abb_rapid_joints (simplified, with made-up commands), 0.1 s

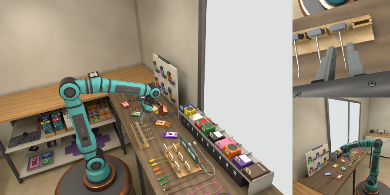R joints 4 -7 118 0 100 0, 450 -25 888, -52 3 -85, 6 100 0, 20. Camera 97 -1264 1759, 28 83 -48, 92 -37 -11
MoveAbsJ [3.6,-6.7,117.7,-0.2,100.1,0.1], v10, fine, tool0;
g_MoveTo 20.1;

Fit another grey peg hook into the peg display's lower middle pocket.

MoveAbsJ [3.4,-6.6,120.4,-0.1,97.4,0.2], v150, fine, tool0;
